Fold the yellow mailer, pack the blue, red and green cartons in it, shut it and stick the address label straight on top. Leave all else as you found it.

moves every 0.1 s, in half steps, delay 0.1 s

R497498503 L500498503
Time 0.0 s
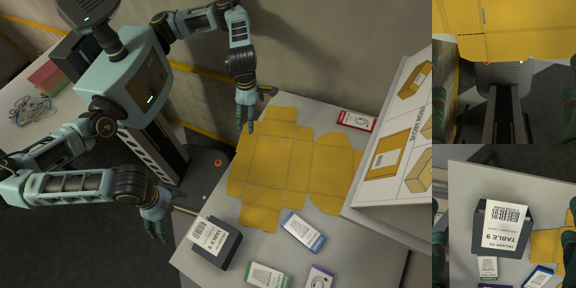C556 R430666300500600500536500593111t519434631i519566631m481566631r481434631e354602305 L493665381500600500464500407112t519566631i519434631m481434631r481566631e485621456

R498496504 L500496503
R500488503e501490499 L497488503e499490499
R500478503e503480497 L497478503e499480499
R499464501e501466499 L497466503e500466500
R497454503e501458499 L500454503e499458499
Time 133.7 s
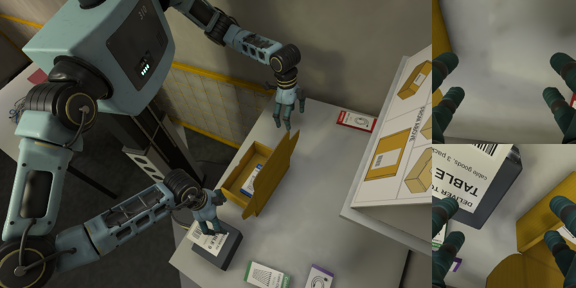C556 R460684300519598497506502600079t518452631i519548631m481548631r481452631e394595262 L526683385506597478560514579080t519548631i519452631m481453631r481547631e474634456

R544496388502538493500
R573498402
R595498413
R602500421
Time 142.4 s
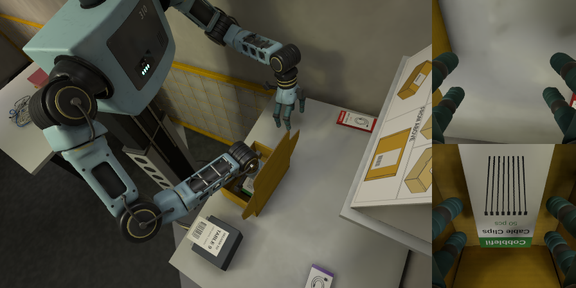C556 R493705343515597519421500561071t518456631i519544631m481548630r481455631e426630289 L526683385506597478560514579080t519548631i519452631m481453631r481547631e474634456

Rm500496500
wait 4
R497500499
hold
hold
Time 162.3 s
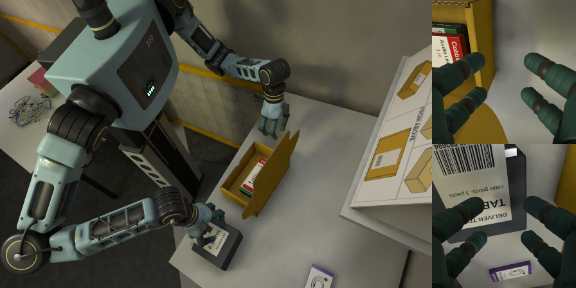C556 R457684294522598501560486579033t518475631i519525631m481525631r481475631e371622274 L511684373494597478560521577033t519525631i519476631m481475631r481525631e469656442

R551498501499494498500 L534498513500494500500 B485501486
R554498502502492499500 L535498515499492498500 B484501485
R558498501500492500500 L537500518499492498500 B484502484
R561498502500492500500 L539500517500492500500 B483502483
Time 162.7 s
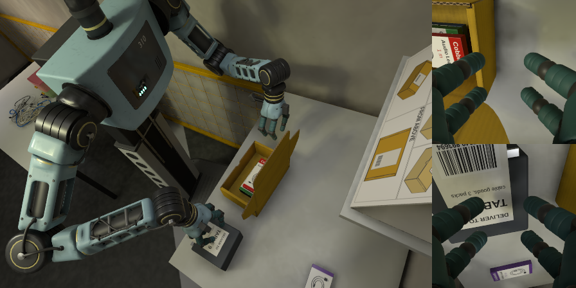C556 R456684294522598501560486578033t518475631i519525631m481525631r481475631e370626276 L510684372494597478560521577033t519525631i519476631m481475631r481525631e468655441

R564496502499492498500 L540500518500492500500 B483502484
R564498503499492498500 L540498516500492500500 B483501483
R563498503501492497500 L540498515499492498500 B483501483
R563498502500492500500 L540498515500492500500 B483502483
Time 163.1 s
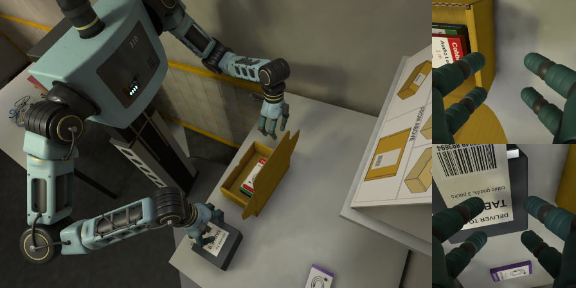C556 R456683294522598501560486578033t518475631i519525631m481525631r481475631e368634282 L510684373494597478560521577033t519525631i519476631m481475631r481525631e467653441

R563498501500492500500 L541498516500492500500 B483502484
R561498502500492500500 L541500518500492500500 B483502484
R559498502499492498500 L539500519499492498500 B484501484
R555498502499492498500 L534498514499492498500 B485501485
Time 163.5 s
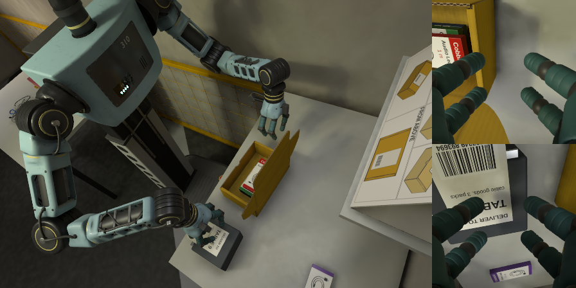C556 R456684294521598501560486578033t518475631i519525631m481525631r481475631e368639288 L510684373494597478560521577033t519525631i519476631m481475631r481525631e466651441

R552498500499494498500 L532498513500492500500 B486501486
R550498501499494498500 L531500511500494500500 B486501487
R546498501499494498500 L529500512500494500500 B487501487
R540498502 L527498511 B489501489
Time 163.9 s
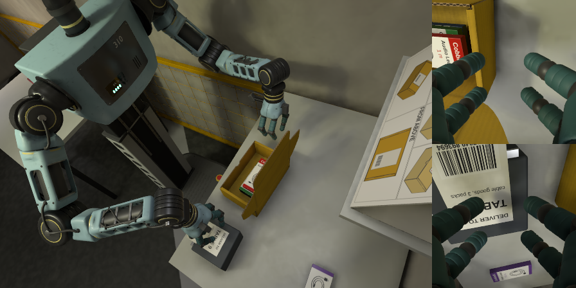C556 R456684294522598501560486579033t518475631i519525631m481525631r481475631e368640293 L510684373494597478560521577033t519525631i519476631m481475631r481525631e465650441

R534498501500496500500 L521498510502496499500 B490501490
R530498501500496500500 L520498508502496499500 B492501492
R524498500 L517500507 B493501493
R518498502 L512498506499496498500 B495501495
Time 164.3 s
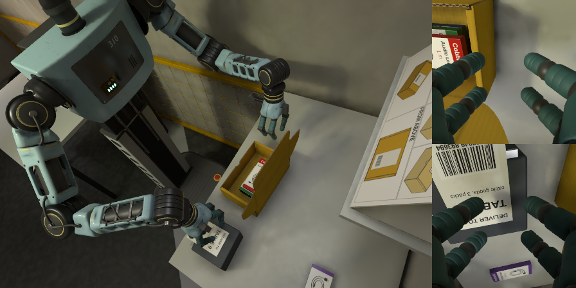C556 R456683294522598501560486578033t518475631i519525631m481525631r481475631e368641297 L510684373494597478560521577033t519525631i519476631m481475631r481525631e464649440

R513498501499498498500 L508500504 B496500497
R508498501 L504498505 B498500498
hold
hold
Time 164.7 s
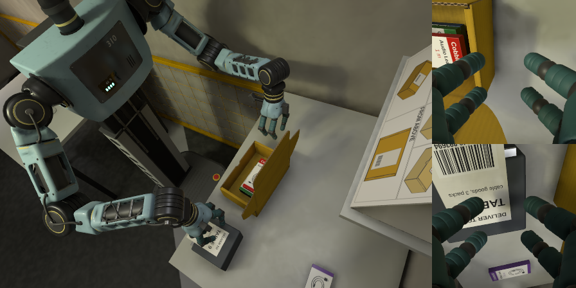C556 R457683294522598501560486579033t518475631i519525631m481525631r481475631e369641298 L511684373495597478560521577033t519525631i519476631m481475631r481525631e464648441

hold
L498500501
hold
hold
R511478522493484500500t500503499i500496499m500496499r500504499 L486506481499500506500
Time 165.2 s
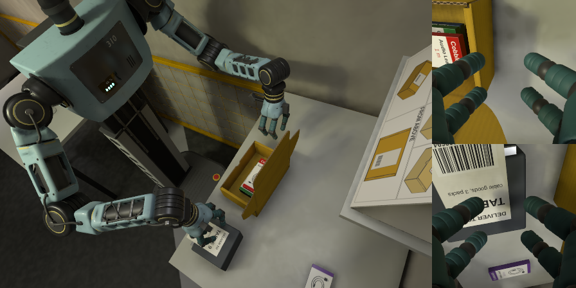C556 R457683294522597501560486579033t518475631i519525631m481525631r481475631e369641298 L511684373495597478560521577033t519525631i519476631m481475631r481525631e464648441

R526458543487468502500t500506499i500491498m500491498r500509498 L473512460499502508500
R541436566478450504500t500502499i500497499m500497499r500503499 L464518444498502511500
R548424579474440505500t500499501i500501501m500502501r500499501 L464516447498502511500
R553418585472434506500i500504501m500504501 L475510466
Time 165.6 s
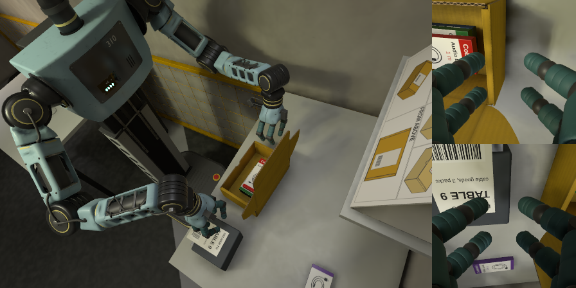C556 R461678300521598498547492588024t518479630i519519630m481519630r481480630e374639298 L507686368491597478559523577033t519525631i519476631m481475631r481525631e463648437

R552414588472434506500 L487504485
R552416588472434506500
R552416588474434505500r500499500
R553416585474434505500
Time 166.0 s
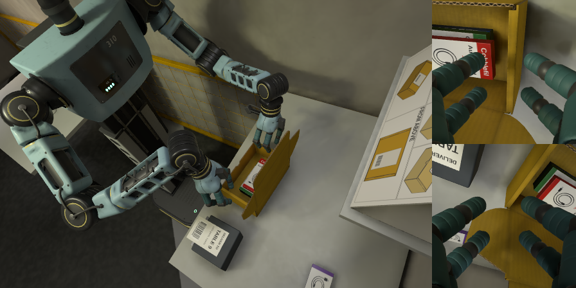C556 R470664314521597489510509599030t518477632i519523631m481523631r481478631e389634300 L504687363487597477559526577033t519525631i519476631m481475631r481525631e463648433

R553416583472434503500e587430521
R562420574471432504500e585420525
R574426560471428504500
R592440531471428504500
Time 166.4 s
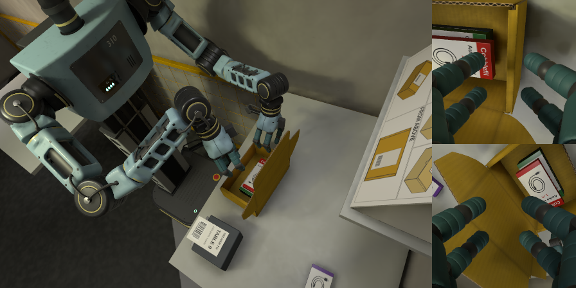C556 R480649329524595481470526592030t518477632i519523631m481523631r481477631e404623304 L504687363487597477559526577033t519525631i519476631m481475631r481525631e463648434

R604454506471432504500
R598468488475442503500
R581476482481454501500
R549486486489470498500
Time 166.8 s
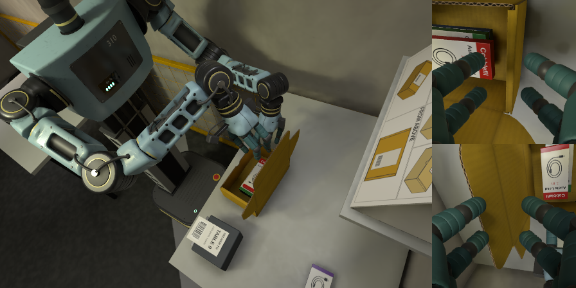C556 R497640332529593476435538566030t518477632i519523631m481523631r481477631e416610311 L504687363487597477559526577033t519525631i519476631m481475631r481525631e463647434

hold
hold
hold
hold
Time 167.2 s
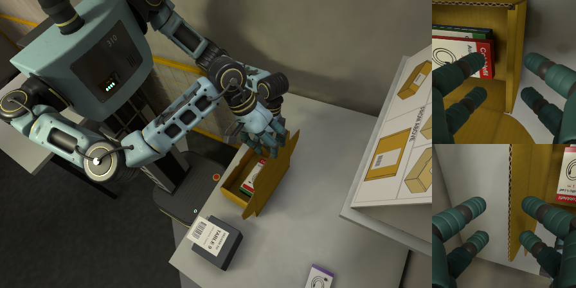C556 R504639330532591475427541555030t518477632i519523631m481523631r481477631e418607313 L504687363487597477559526577033t519525631i519476631m481475631r481525631e463648434

hold
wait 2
R496500498 L497498500
hold
hold
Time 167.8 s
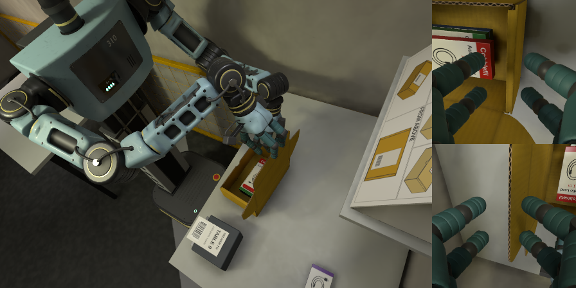C556 R504639330533591475428541555030t518477632i519523631m481523631r481477631e418607313 L504687363487597477559526577033t519525631i519476631m481475631r481525631e463647434

hold
R497522500t500505499i500495500m500496500r500505500 L497532500t500495499i500504500m500504500r500496500
R497544500 L497564500t500495499
R497556500t500504500m500496500 L496584501t500496500r500496500
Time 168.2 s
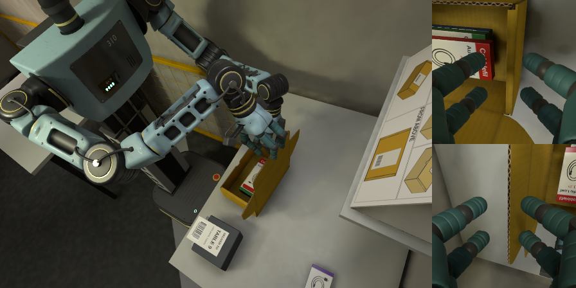C556 R504641330533591475428541555026t518479631i519521631m481521631r481479631e418607313 L504690363487597477559526577030t519523631i519477631m481477631r481523631e462648434

R497548500t500504499i500495498m500495499r500506498 L498576501500500500500t500497499i500504499m500504499r500496499
R498532501t500504500i500496500m500496500r500505500 L498550501t500497500i500504500m500503500r500496500
Rt500505500i500496500m500496500r500505500 Lt500496500i500504500m500504500r500496500
Ri500497501m500497501 L496504501t500497501i500503501m500503501r500497501
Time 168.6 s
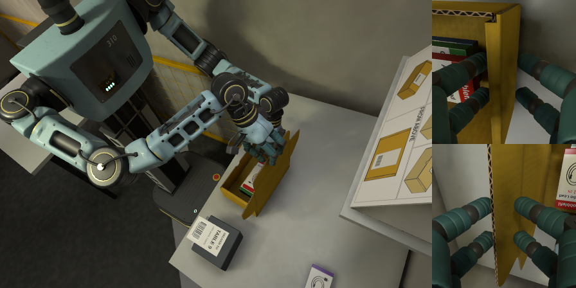C556 R504649329533591475428541556015t518484631i519516630m481517630r481485631e417611313 L504702363487596477559526577021t519518630i519482630m481481630r481519630e461649433

Rt500504500i500496500m500496500r500504500 Lt500497501i500504501m500503501r500496501
Rt500505500i500496500m500496500r500505500 Lt500496500i500504500m500504500r500496500
Ri500495500m500495500 Lt500495500i500505500m500505500r500495500
Rt500505500i500496500m500496500r500505500 Lt500495500i500505500m500505500r500495500
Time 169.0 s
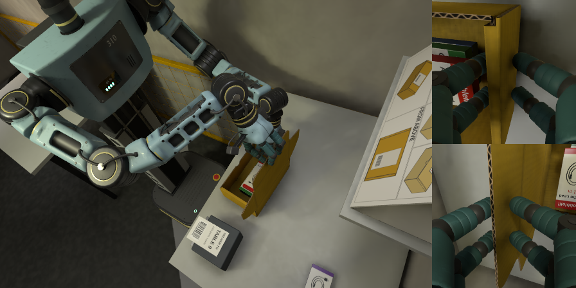C556 R504649330533591475428541555006t518489631i519512631m481512631r481489631e417612313 L504702363487596477559526577013t519514631i519486631m481485631r481515631e460649433

Rt500505500i500496500m500496500r500505500 Lt500501500i500505500m500504500r500495500
Rt501500500i500501500m500495500r500505500 Lt500501500i500501500m500505500r500497500
Rt500504498i500493497m500493497r500506497 Lt500493497i500509496m500508496r500492496
Rt500510495i500484492m500484492r500515492 Lt500487495i500517491m500516492r500483491
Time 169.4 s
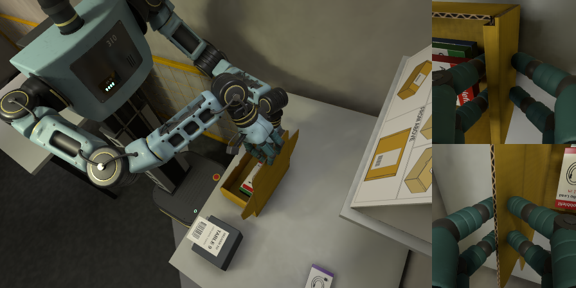C556 R504649330533591475428541555002t519492631i519511631m481510632r481492632e417612313 L504702363487596477559526577009t519514631i519488632m481488631r481512632e460649433

Rt500515492i500476487m500477487r500522487 Lt500483492i500524487m500523487r500476487
Ri500478488m500478487r500522487 Lt500485493
R492498503495500496500
R475502516478502474500m500479488 L498500501
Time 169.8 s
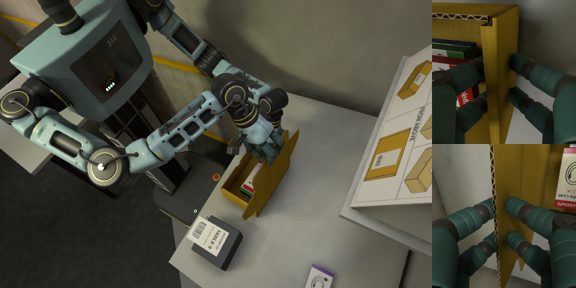C556 R504649330532591475427541555000t519493630i519507630m481508630r481494631e417612313 L504702363487597477559526577004t519510630i519490631m481490630r481510630e460649433

R455508530461502450500 L498502501
R447516539459500444500
R452520535467498455500
R468528524472500466500
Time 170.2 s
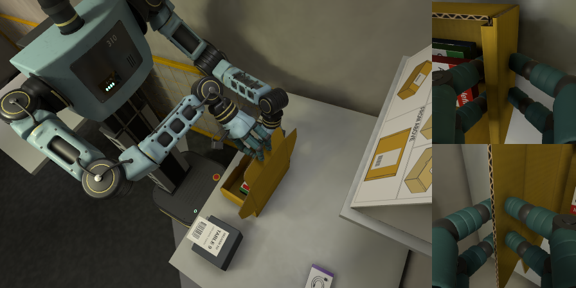C556 R498650334554574459442568545000t519493630i519507630m481508630r481493631e411617308 L504703363487597477559526577004t519510630i519490631m481489630r481510630e461649433

R482536513475500469500i500481490m500480489r500522487
R494546502474500467500
R504556495472500466500t500515492i500483491m500482490r500523486
R518564484472500466500i500481490m500481490r500522487
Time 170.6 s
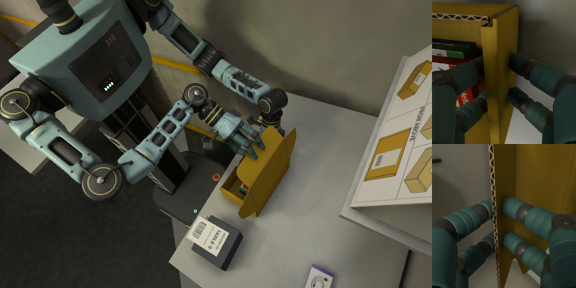C556 R495654337567554449457584533000t519492630i519506629m481506629r481493631e408621307 L504703363487597477559526577004t518510630i519490631m481490630r481510630e461648433

R526564478471500464500
R533562474472500466500t500513494i500479488m500479488r500520489
R538560470472500466500i500478486m500478486
R538556470476500471500
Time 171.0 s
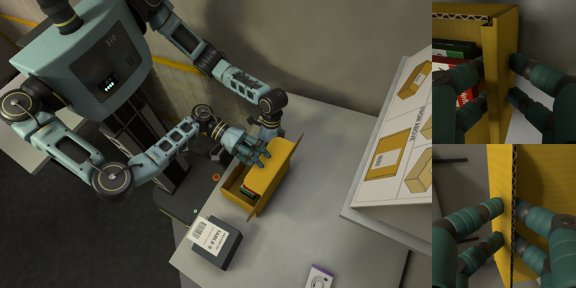C556 R499664333576529442477596518000t519494629i519507631m481508630r481494630e408627310 L504703363487597477559526577004t519510630i519490631m481489630r481510630e461649433

R534550472479500475500
R525538479485500483500
R512524489
R486500508506500508500
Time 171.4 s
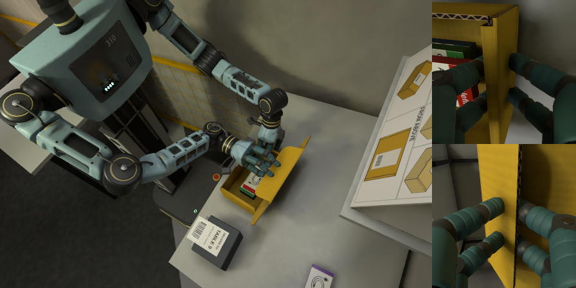C556 R505670329579509439493600505000t519494629i519508631m481508631r481494629e409631317 L504703363487597477559526577004t519510630i519490631m481489630r481510630e461649433

R460478527518500524500t500511495m500478486r500519490
R444460541526502535500
R439452545530500540500e490474455
R447454539530500540500
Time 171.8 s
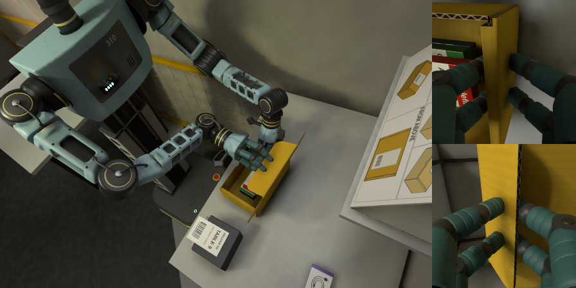C556 R499666334577524441482597515000t519494629i519508631m481508631r481494629e407630314 L504703363487597477559526577004t519510630i519490631m481489630r481510630e461649433

R456458532526500535500t500508497i500482490m500482490r500514494 Lt500490496i500518491m500517492r500484493
R473472520518500524500t500503499i500494497m500494497r500505498 Lt500496499i500506498m500506498r500494498
R485486511t500499500i500501500m500501500r500499500 Lt500501500i500499500m500499500r500501500
R495496504502500506500t500497500i500504500m500504500r500497500 Lt500503500i500497500m500497500r500503500
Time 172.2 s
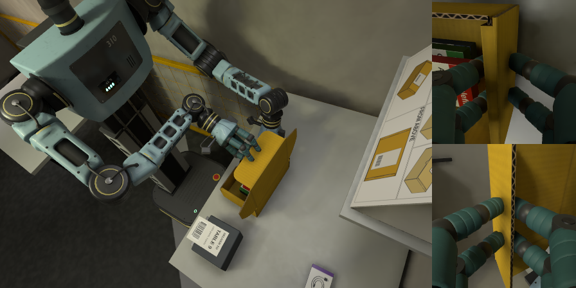C556 R492660339571545446464589528000t519494629i519509631m481509631r481494630e407626309 L504703363487597477559526577006t519511630i519489631m481489631r481510631e461649433

Rt500495500i500505500m500505500r500495500 Lt500505500i500496500m500496500r500505500
Rt500487501i500512500m500512500r500487501 Lt500514500i500486499m500487499r500514500
Rt500487501i500510500m500510500r500485501 Lm500488500
Rt500492501m500507500r500491501 Lt500508501i500491500m500491500r500509500
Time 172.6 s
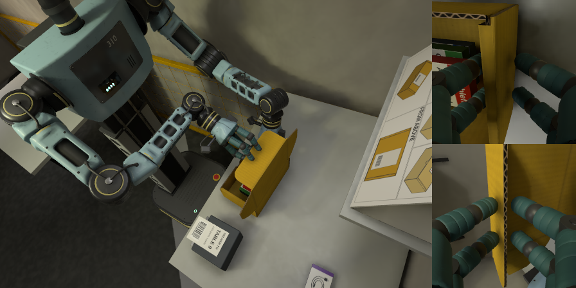C556 R492660339570547446463588528015t519484630i519516631m481517631r481485630e407626309 L504703363487597477559526577024t519520630i519480631m481481631r481519631e461649433

Li500497500m500497500
hold
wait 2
R470494490t500499500i500501500m500501500 L497472502
R443490477503500500500 L498444504500502500500t500499499
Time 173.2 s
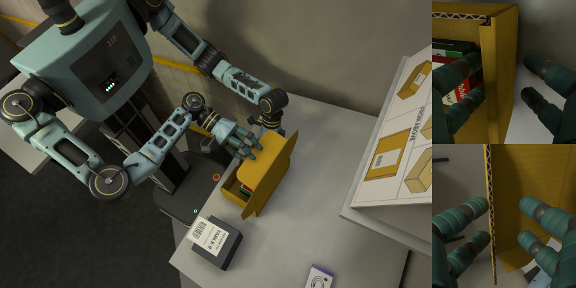C556 R492660339570547446463589528025t519479631i519521631m481521631r481478631e407626309 L504703363487596477559526577034t519525631i519475631m481475631r481525631e461649433

R414488457511498502500 L502414506497510492500t500495499i500507499m500506499r500493499
R403488439520494503500 L508402507490524483500t500498500i500503500m500503500r500497500
R409492416538490504500 L516400505480544470500t500494499i500508498m500508498r500492498
R423498402555488504500 L525402504474562457500t500501500i500499500m500499500r500501500
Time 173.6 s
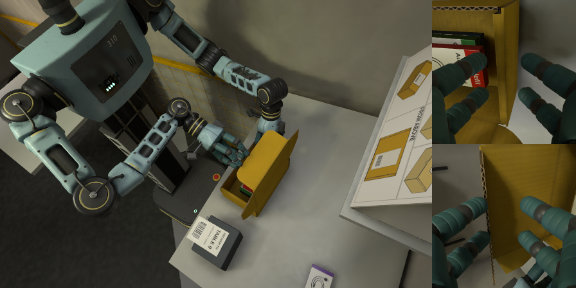C556 R480658333571550450462587532027t519478631i519522631m481522631r481478631e397625299 L505691364490596476564525573027t519522631i519478630m481478630r481521630e462649436

R446502396566486506500 L531406502468572449500i500499501m500499501r500501501e517492550
R472502397571484505500 L534408502465578446500r500503501e516490553
R513502403574484506500 L534410502465578446500t500501501e518488551
R551500411572486504500 L538414502465578446500e520484547
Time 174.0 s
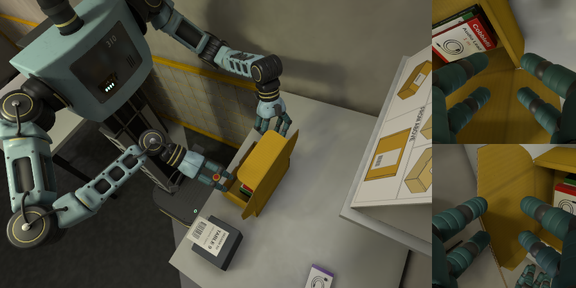C556 R470659317571566476455569556027t519478631i519522631m481522631r481478631e370617283 L510674364503592460591513538028t519522631i519478631m481479631r481521631e465647444

R570498424564488503500 L544428495464578444500
R568496438552490499500 L551444488465576446500
R546494461533494498500 L553472478468568449500
L552492472472558456500
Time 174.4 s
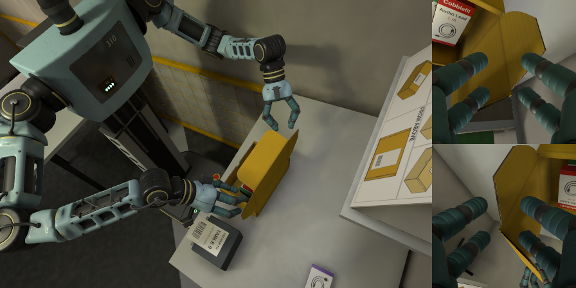C556 R479660304570571509448542574027t519478631i519522631m481522631r481478631e367611281 L518661362508579440598484492029t519522631i519478631m481478631r481522631e469644452

R504496495 L535502477482538471500
hold
hold
L498500501499500498500
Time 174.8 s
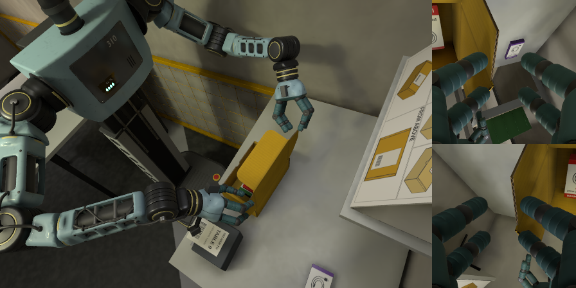C556 R482660301570569515447537576027t519478631i519522631m481522631r481478631e368610281 L525660358505570429588463470028t519522631i519478631m481478631r481522631e471642451

R498498501
L500500503
hold
hold
hold
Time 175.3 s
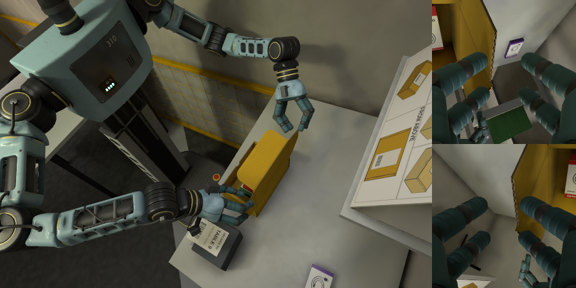C556 R482660301570569515447537576027t519478631i519522631m481522631r481478631e368610281 L525660358505569428588463470028t519522631i519478631m481478631r481522631e471642451

R500498503 L498500504
hold
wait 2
R498524501t500504500i500495500m500495500r500505500 L498522501t500494500i500506500m500505500r500496500
R498550501 L500548500
